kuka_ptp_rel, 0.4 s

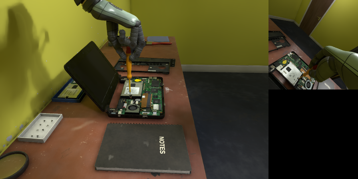R joints -76 46 26 -15 -110 156, 270 480 167, -1 -7 -100, 17 -98 7, 3, tips 19 45 148, 31 66 150, 7 69 149, -14 52 67. Torso joints 818. Camera -289 379 359, 86 13 -49, 13 -99 -4

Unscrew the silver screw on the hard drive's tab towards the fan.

PTP_REL {A1 0.20, A2 -0.45, A3 0.52, A4 -0.14, A5 -0.01, A6 -0.22}
GRIP(0.0)
SET_thumb({thumb_x 1.4, thumb_y 0.9, thumb_z 0.0})
